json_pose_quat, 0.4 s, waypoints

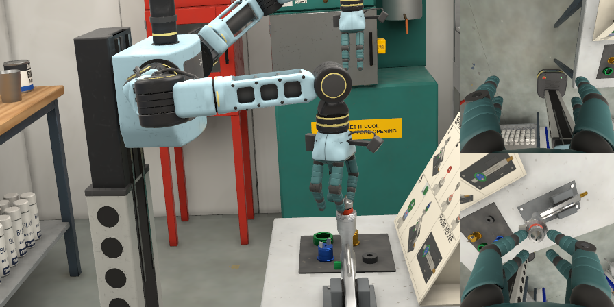R 475 -466 207, 0 0 -100, -33 -94 0, 29, tips 18 -22 131, 19 22 131, -19 22 131, -19 -22 131. L 496 223 344, 0 0 -100, 0 -100 0, 112, tips 19 66 131, 19 -66 131, -19 -66 131, -19 66 131. Base. Camera 552 -1808 693, -19 94 -28, 98 17 -7
{"right": {"position": [0.475, -0.466, 0.207], "rotation": [0.002, 0.986, -0.167, 0.001], "gripper": 0.029, "thumb": [0.018, -0.022, 0.131], "index": [0.019, 0.022, 0.131], "middle": [-0.019, 0.022, 0.131], "ring": [-0.019, -0.022, 0.131]}, "left": {"position": [0.496, 0.223, 0.344], "rotation": [0.000, 1.000, 0.000, -0.001], "gripper": 0.112, "thumb": [0.019, 0.066, 0.131], "index": [0.019, -0.066, 0.131], "middle": [-0.019, -0.066, 0.131], "ring": [-0.019, 0.066, 0.131]}, "base": [0.000, 0.000, 0.000]}

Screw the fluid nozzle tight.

{"right": {"position": [0.476, -0.481, 0.206], "rotation": [0.000, 0.970, 0.242, 0.001], "gripper": 0.017, "thumb": [0.018, -0.016, 0.131], "index": [0.019, 0.016, 0.131], "middle": [-0.019, 0.017, 0.131], "ring": [-0.019, -0.018, 0.132]}, "left": {"rotation": [0.000, 1.000, 0.000, 0.000]}}
